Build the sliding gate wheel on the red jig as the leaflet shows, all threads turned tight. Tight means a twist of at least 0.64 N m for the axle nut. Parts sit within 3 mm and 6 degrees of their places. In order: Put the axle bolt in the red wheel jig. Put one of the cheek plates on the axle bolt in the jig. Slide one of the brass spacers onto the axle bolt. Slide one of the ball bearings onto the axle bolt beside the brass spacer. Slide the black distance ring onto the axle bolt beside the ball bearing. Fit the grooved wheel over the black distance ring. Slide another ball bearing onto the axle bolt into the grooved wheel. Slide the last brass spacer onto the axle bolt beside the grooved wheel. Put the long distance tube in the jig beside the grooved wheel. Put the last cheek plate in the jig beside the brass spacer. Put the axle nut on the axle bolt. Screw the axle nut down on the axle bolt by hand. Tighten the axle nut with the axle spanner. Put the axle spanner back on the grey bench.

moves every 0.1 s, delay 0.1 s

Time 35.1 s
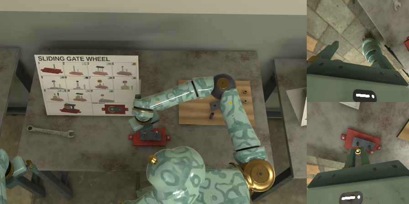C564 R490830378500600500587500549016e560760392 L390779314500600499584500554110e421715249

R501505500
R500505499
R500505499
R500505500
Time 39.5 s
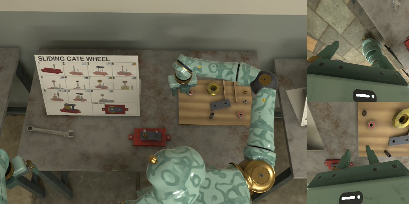C564 R529823421500600499598501518046e596755393 L390779314500600499584500554110e421715249

R524525525501507499500
R512532513500505499500
R504531505
R501524501501501500500
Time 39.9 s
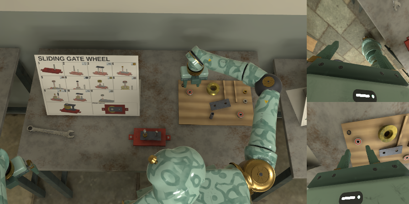C564 R541832433500600499600500508046e600761393 L390779314500600499584500554110e421715249

R500515499
R500508499
hold
hold
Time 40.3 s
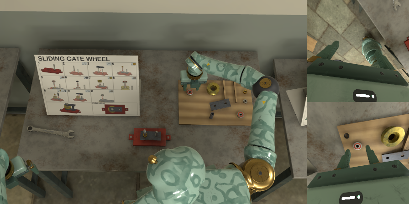C564 R541840433500600500600500507046e599765394 L390779314500600499584500554110e421715249

hold
hold
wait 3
R499505500
R499511500
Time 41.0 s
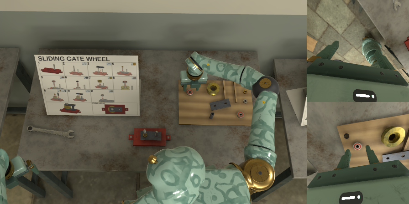C564 R541840433500600500600500507046e599765394 L390779314500600499584500554110e421715249

R499515499
R500515499
R501512500
R501507500
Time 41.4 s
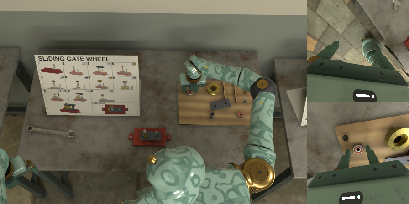C564 R540847433500600500600500507046e598769394 L390779314500600499584500554110e421715249

R500503500
hold
hold
R500499499500500500460
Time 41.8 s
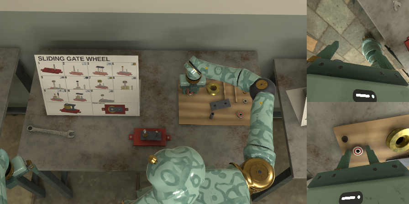C564 R540848433500600500600500507046e598770394 L390779314500600499584500554110e421715249

R500499499500500500460
R501500500500500500463
hold
hold
hold
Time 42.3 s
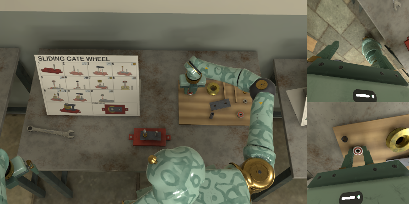C564 R540848433500600500600500507028e598770394 L390779314500600499584500554110e421715249

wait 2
R500494500
R500486500
R500473499
R499463497
R493454492500496500500
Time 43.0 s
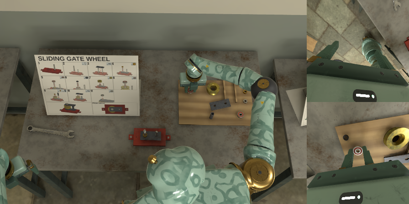C564 R540842434500600500600500507028e599766394 L390779314500600499584500554110e421715249

R485453484500493499500
R473467471500490499500
R462484459499488500500
R457495454499487500500
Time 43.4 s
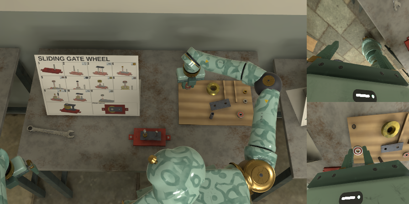C564 R532824424500600501598500519028e596755393 L390779314500600499584500554110e421715249

R456499454500487500500
R456500453500486500500
R456500452499486500500
R457500453499487501500
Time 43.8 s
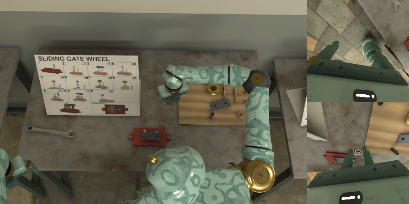C564 R513823404501600501592499538028e582754394 L390779314500600499584500554110e421715249

R458500455500488501500
R462500460500490501500e462503497
R467500466500493500500e466505496
R475502473499496500500
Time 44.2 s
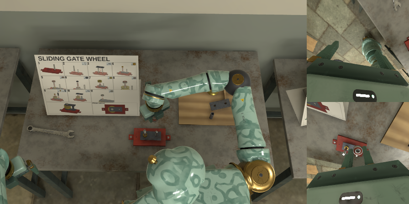C564 R496823386501600501585499553028e566755393 L390779314500600499584500554110e421715249

R482505480499497501500
R490508489500499501500
R497508496
hold
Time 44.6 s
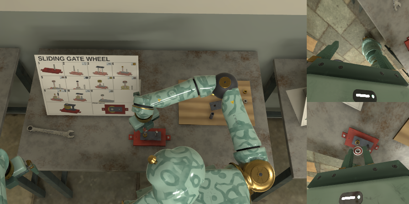C564 R490826378500600500583500555028e560757392 L390779314500600499584500554110e421715249

R500501500
hold
hold
hold
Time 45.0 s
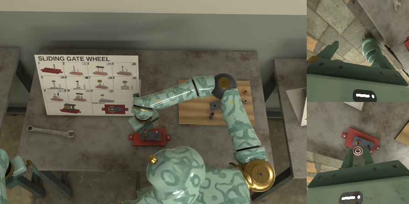C564 R490827378500600500583500555028e560757392 L390779314500600499584500554110e421715249

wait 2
R501500499
R501502499
R501503499
R501503500
R501503500
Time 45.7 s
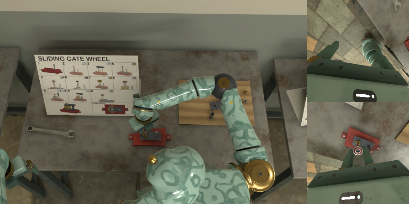C564 R490828378500600500583500555028e560758392 L390779314500600499584500554110e421715249

R500503500
R500504500
R500505500
R501505499
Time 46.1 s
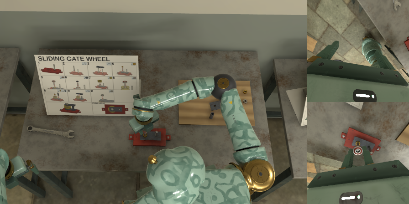C564 R490830378500600500583500555028e560759392 L390779314500600499584500554110e421715249

R501505499
R500505500
R500505500
R500505500
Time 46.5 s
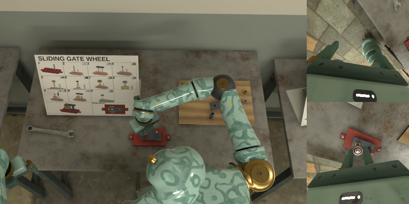C564 R490832378500600500583500555028e560760393 L390779314500600499584500554110e421715249

R500505500
R501505500
R501505499
R501505499
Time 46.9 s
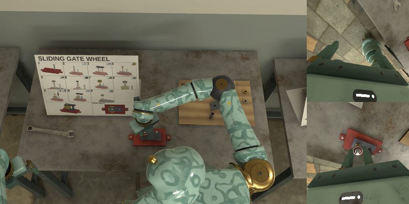C564 R490835378500600500583500555028e559762393 L390779314500600499584500554110e421715249

R500505500
R500505500
R500505500
R500505500
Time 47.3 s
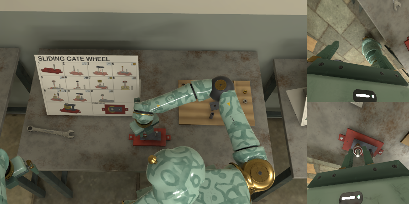C564 R490837378500600500583500555028e559763393 L390779314500600499584500554110e421715249

R500505500
R501505499
R501505499
R501505500
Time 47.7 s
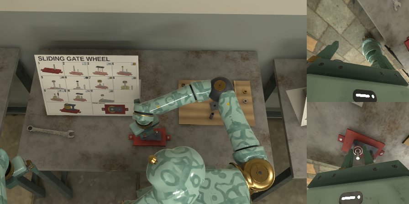C564 R490839378500600500583500555028e559765393 L390779314500600499584500554110e421715249

R500505500
R500504500
hold
hold
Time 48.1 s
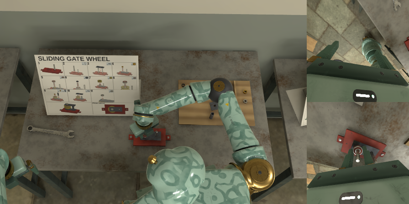C564 R490841378500600500583500555028e558766393 L390779314500600499584500554110e421715249

R500500500
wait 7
R500500500500500500512
hold
hold
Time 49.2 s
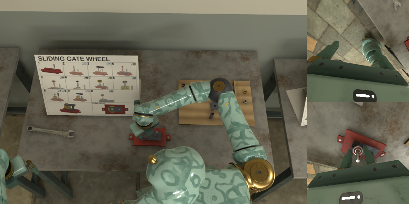C564 R490841378500600500583500555041e558766393 L390779314500600499584500554110e421715249

hold
R501498499
R501493499
R501486500
R501474500
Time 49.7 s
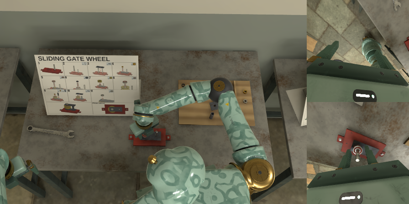C564 R490839378500600500583500555040e559764393 L390779314500600499584500554110e421715249

R501463501500500500497
R506458508500503500500
R514463519500506500500
R524480535500510500500
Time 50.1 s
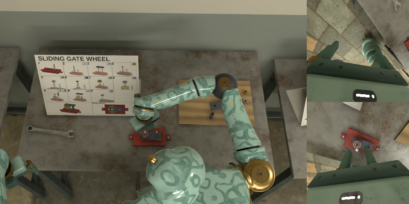C564 R491826380500600500584500554037e562756392 L389779314500600499584500554110e421715249

R533495548500513500496
R537503553500514500500
R537503553500515500500
R536503552500516499500
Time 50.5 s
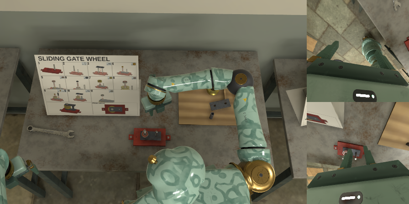C564 R503821399499600500592500538033e576754394 L390779314501600499584500554110e421715249

R536502553500517499500
R537503553500517500500
R537503552501516500500
R536503551501515500500
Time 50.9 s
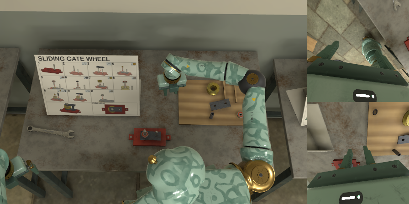C564 R519823422500600499599500514033e586756395 L390779314500600499584500554110e421715249

R532506547501514500500
R524519535501511499500
R514531520501508499500
R505533508501505499500
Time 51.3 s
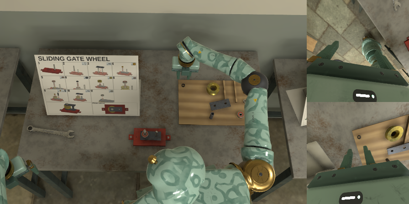C564 R533829442500600499600500492033e587762396 L390779314500600499584500554110e421715249

R501527502501502500500
R499519500
R500511500
R500505499
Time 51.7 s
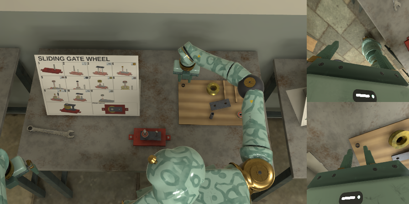C564 R533839444500600500599500489033e586768396 L390779314500600499584500554110e421715249

R500501499
hold
hold
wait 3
R500505499
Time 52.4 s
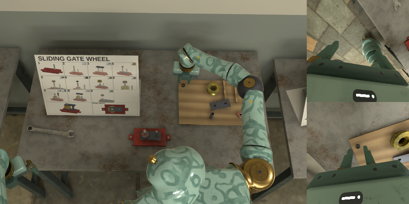C564 R533840443500600500599500489033e586768396 L390779314500600499584500554110e421715249

R499511498
R499515499
R500515500
R501512500
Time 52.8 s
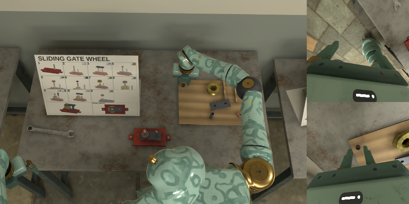C564 R533844443500600500599500489033e586770396 L390779314500600499584500554110e421715249

R500508499
R500503499
hold
hold
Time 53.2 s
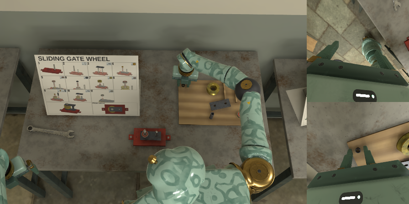C564 R533848443500600500599500489033e585772396 L390779314500600499584500554110e421715249

R500499500500500500467
hold
hold
hold
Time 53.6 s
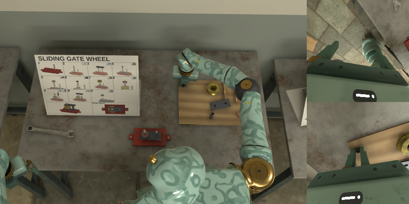C564 R533848443500600500599500489014e585772396 L390779314500600499584500554110e421715249

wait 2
R500494499
R500486499
R501473499
R500461498
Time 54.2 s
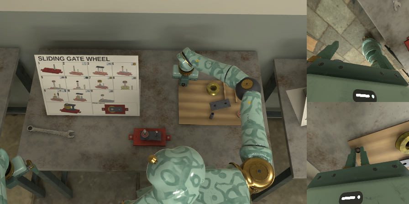C564 R533844443500600500599500489014e586769396 L390779314500600499584500554110e421715249

R494453490499495500500
R486454480499490500500
R476469465500487500500
R467486453500485499500
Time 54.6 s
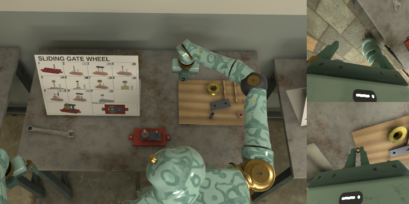C564 R529825437500600500600500499014e588758395 L390779314500600499584500554110e421715249

R464496448499483499500
R463499445499481500500
R463500445499481501500
R463500446499482501500
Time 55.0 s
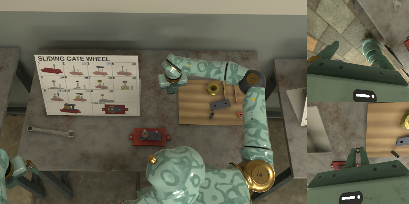C564 R514823414500600501597499525014e582755395 L390779314500600499584500554110e421715249

R463500446499483500500
R463500447500484500500e468501498
R467500453500487500500e469503497
R472500459500490500500
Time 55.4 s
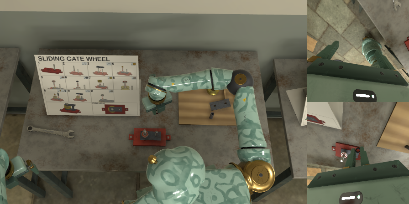C564 R498823391500600501588499548014e568755394 L390779314500600499584500554110e421715249

R479502468499493501500
R485506476499496501500
R491508486
R496508495
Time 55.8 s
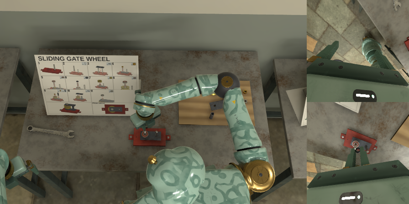C564 R490825379500600500583500555014e560756392 L390779314500600499584500554110e421715249

R499505499
hold
hold
hold
hold
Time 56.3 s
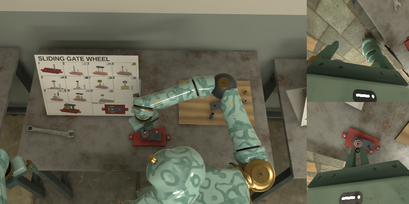C564 R490827378500600500583500555014e560757392 L390779314500600499584500554110e421715249

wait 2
R501500500
R501502500
R501503500
R501503500
R500503499
R500503499
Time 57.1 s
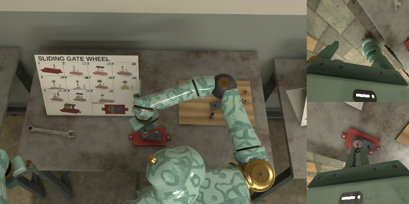C564 R490828379500600500583500555014e560758392 L390779314500600499584500554110e421715249

R500504500
R501504500
R500504500
R500505500
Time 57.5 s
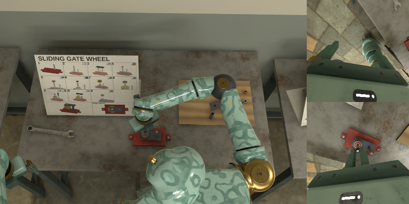C564 R490830378500600500583500555014e560759392 L390779314500600499584500554110e421715249

R500505499
R501505499
R501504500
R500504500
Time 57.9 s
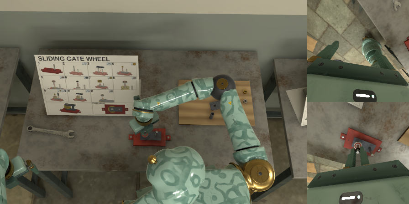C564 R490832378500600500583500555014e560760393 L390779314500600499584500554110e421715249

R500505500
R500505500
R501504500
R501504500
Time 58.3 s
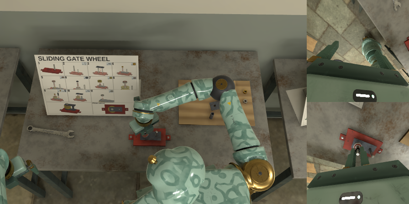C564 R490835379500600500583500555014e559762393 L390779314500600499584500554110e421715249

R500505499
R500505499
R500505500
R501504500
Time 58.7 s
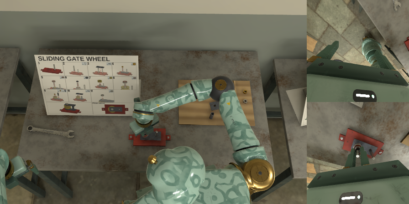C564 R490837378500600500583500555014e559763393 L390779314500600499584500554110e421715249

R501504500
R500505500
R500504500
hold
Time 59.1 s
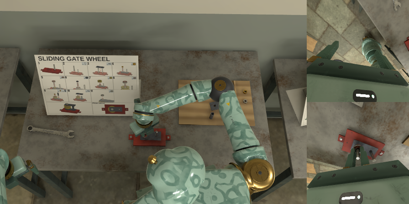C564 R490839378500600500583500555014e559764393 L390779314500600499584500554110e421715249

hold
R500500500
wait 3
R500500500500500500512
hold
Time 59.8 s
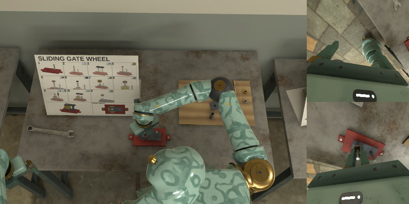C564 R490839378500600500583500555017e559764393 L390779314500600499584500554110e421715249

hold
hold
R501497499
R501492499
R501483499
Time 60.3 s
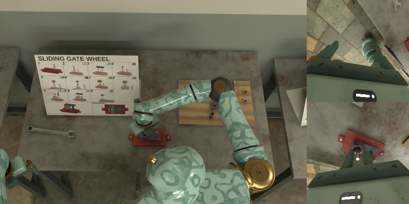C564 R490839378500600500583500555026e559764393 L390779314500600499584500554110e421715249

R500470500
R505462503500501500509
R518465512500504500500
R532474523500507500520
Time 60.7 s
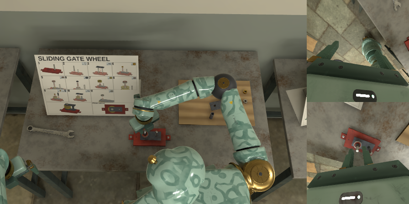C564 R491825380500600500584500554035e564755393 L389779314501600499584500554110e421715249

R544488532500510500500
R551498537500511499510
R553503538500512499500
R553503539500513499511
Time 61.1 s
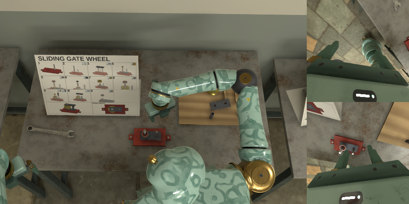C564 R508821392500600500590500543056e580753394 L390779314501600499584500554110e421715249

R553502539500514500500
R553502539500515500500
R553503539500515499500
R554503539500514499500
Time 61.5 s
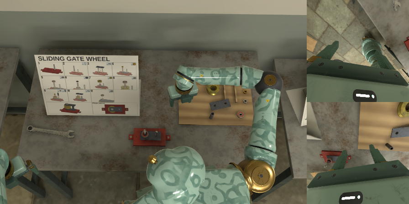C564 R530822409499600500597501524067e600754392 L390779314501600499584500554110e421715249

R554502539500513499500
R553502539501513499500
R552503539501512499500
R547508535500511499500
